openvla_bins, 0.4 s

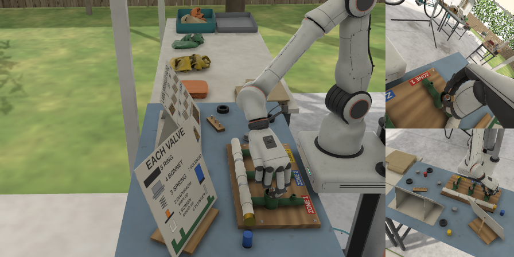R 252 186 1216, 1 86 51, 33 48 -81, 25, tips 22 44 176, 34 90 179, 9 90 178, -14 57 91, -31 56 82. Base. Camera 1723, -1 -86 -51

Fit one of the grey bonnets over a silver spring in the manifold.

128 125 127 128 128 128 60 127 123 128 128 133 127 128 133 128 128 128 128 128 127 130 128 128 128
